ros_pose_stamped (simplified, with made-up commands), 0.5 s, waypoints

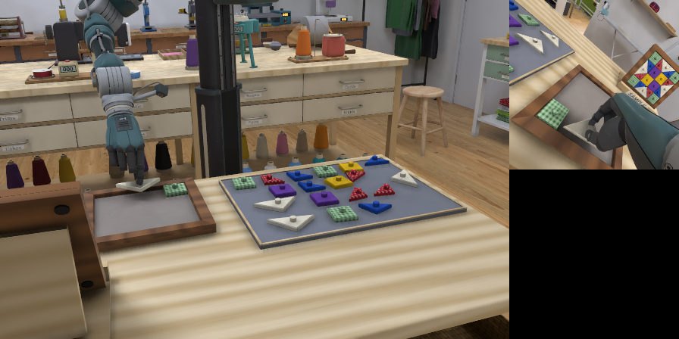R 188 -544 62, 3 0 -100, 87 -49 2, 1, tips 15 34 124, 17 56 126, 7 45 63, -11 43 56, -22 42 51. Base. Camera 1032 -1111 458, -62 70 -36, 76 66 -2
pose: {position: {x: 0.1884, y: -0.5443, z: 0.0616}, orientation: {x: 0.862, y: 0.507, z: 0.014, w: 0.006}}
gripper: {position: 0.0014}
thumb: {thumb_x: 0.0152, thumb_y: 0.0340, thumb_z: 0.1244}
index: {index_x: 0.0171, index_y: 0.0561, index_z: 0.1258}
middle: {middle_x: 0.0067, middle_y: 0.0447, middle_z: 0.0626}
ring: {ring_x: -0.0105, ring_y: 0.0426, ring_z: 0.0557}
little: {little_x: -0.0221, little_y: 0.0420, little_z: 0.0512}
base: {forward: 0.0000, left: 0.0000, turn_left: 0.000}

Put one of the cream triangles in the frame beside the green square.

pose: {position: {x: 0.1878, y: -0.5452, z: 0.0588}, orientation: {x: 0.862, y: 0.506, z: 0.013, w: 0.005}}
gripper: {position: 0.0003}
thumb: {thumb_x: 0.0172, thumb_y: 0.0490, thumb_z: 0.1195}
index: {index_x: 0.0189, index_y: 0.0413, index_z: 0.1200}
middle: {middle_x: 0.0067, middle_y: 0.0447, middle_z: 0.0625}
ring: {ring_x: -0.0107, ring_y: 0.0429, ring_z: 0.0553}
little: {little_x: -0.0217, little_y: 0.0419, little_z: 0.0512}
base: {forward: -0.0001, left: 0.0001, turn_left: 0.000}
